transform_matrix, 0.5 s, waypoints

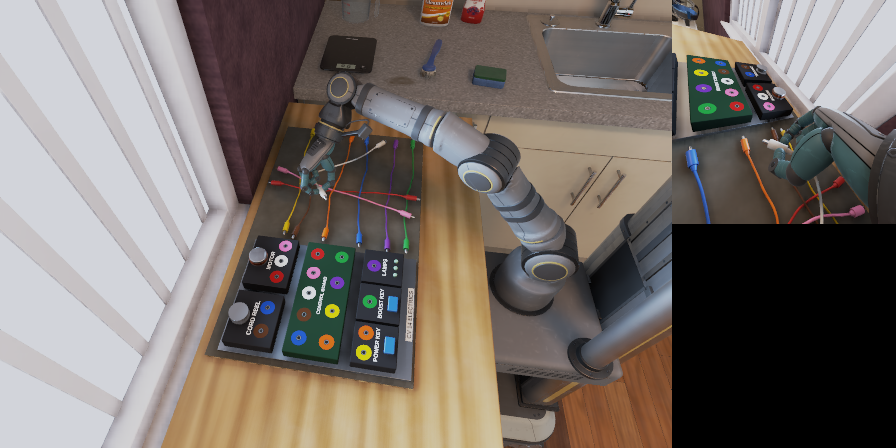R 552 -46 987, -22 31 -93, 81 59 1, 2, tips 15 28 90, 15 47 92, 5 38 52. Base. Camera 436 521 1623, 9 -61 -79, -99 -14 -1
matrix: -0.550 0.806 -0.219 0.552 0.744 0.592 0.310 -0.046 0.379 0.008 -0.925 0.987; gripper: 0.002; thumb: 0.015 0.028 0.090; index: 0.015 0.047 0.092; middle: 0.005 0.038 0.052
base: 0.000 0.000 0.000

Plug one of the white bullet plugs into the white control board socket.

matrix: -0.608 0.793 0.020 0.549 0.793 0.609 -0.006 -0.026 -0.017 0.012 -1.000 1.097; gripper: 0.000; thumb: 0.016 0.035 0.087; index: 0.017 0.040 0.088; middle: 0.005 0.037 0.053
base: 0.000 -0.001 0.000
